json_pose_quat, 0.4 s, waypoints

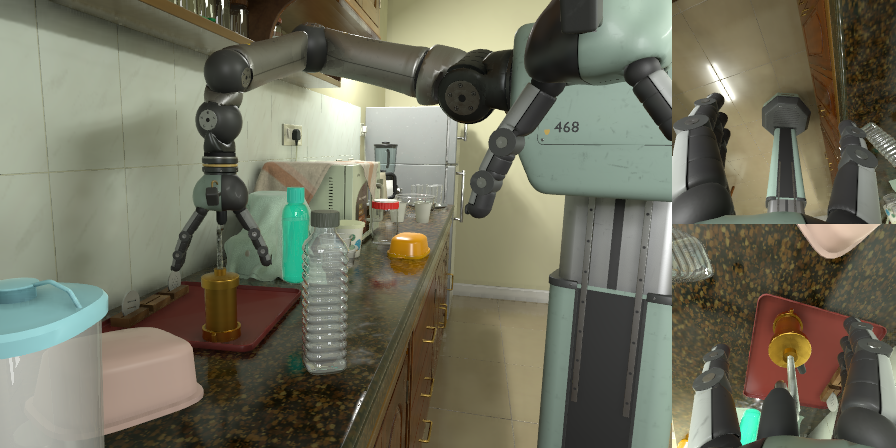R 425 -530 997, 1 0 -100, 73 -69 0, 126, tips 0 -75 145, 23 74 147, 0 74 147, -23 74 147. L 585 64 1152, 0 0 -100, 0 -100 0, 126, tips 0 76 145, 23 -74 147, 0 -74 147, -23 -74 147. Base. Camera 964 137 1191, -78 -60 -16, -61 79 1
{"right": {"position": [0.425, -0.530, 0.997], "rotation": [0.001, 0.918, 0.396, 0.003], "gripper": 0.126, "thumb": [0.000, -0.075, 0.145], "index": [0.023, 0.074, 0.147], "middle": [0.000, 0.074, 0.147], "ring": [-0.023, 0.074, 0.147]}, "left": {"position": [0.585, 0.064, 1.152], "rotation": [0.001, -1.000, 0.000, 0.001], "gripper": 0.126, "thumb": [0.000, 0.076, 0.145], "index": [0.023, -0.074, 0.147], "middle": [0.000, -0.074, 0.147], "ring": [-0.023, -0.074, 0.147]}, "base": [0.000, 0.000, 0.000]}

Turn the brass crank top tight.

{"right": {"position": [0.429, -0.535, 0.991], "rotation": [-0.002, 0.964, 0.267, -0.002], "middle": [0.000, 0.073, 0.147]}, "left": {"position": [0.586, 0.063, 1.151]}}
